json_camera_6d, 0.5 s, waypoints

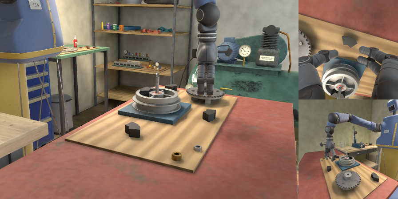R 202 -27 1027, 3 96 28, -23 28 -93, 54, tips 0 -39 163, 15 38 165, -15 37 165. Camera 374, 3 -96 -29
{"arm": {"position": [0.202, -0.027, 1.027], "rotation": [0.973, 0.036, -0.228, -0.229, 0.277, -0.933], "gripper": 0.054, "thumb": [0.000, -0.039, 0.163], "index": [0.015, 0.038, 0.165], "middle": [-0.015, 0.037, 0.165]}}

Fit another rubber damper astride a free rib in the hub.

{"arm": {"position": [0.215, 0.017, 1.032], "rotation": [0.980, 0.077, -0.183, -0.198, 0.274, -0.941], "gripper": 0.055, "thumb": [0.000, -0.039, 0.163], "index": [0.015, 0.038, 0.165], "middle": [-0.015, 0.038, 0.165]}}
